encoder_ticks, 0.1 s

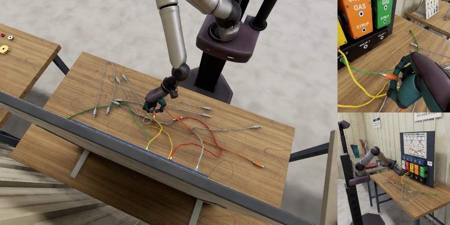R joints 62 55 61 118 57 -54 -29, 553 -149 142, 42 17 -89, 38 -93 0, 1, tips 18 36 105, 19 60 108, 7 45 62, -10 43 55, -22 43 50. Torso joints 702. Base. Camera 837 43 998, -34 -14 -93, -39 92 0
2756,2675,2742,3392,2696,1433,1723,1,18,36,105,19,60,108,7,45,62,-10,43,55,-22,43,50,702,0,0,2048

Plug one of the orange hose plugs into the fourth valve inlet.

2733,2736,2692,3272,2698,1429,1710,0,20,51,97,21,46,99,7,46,61,-10,44,55,-21,42,51,702,0,0,2048
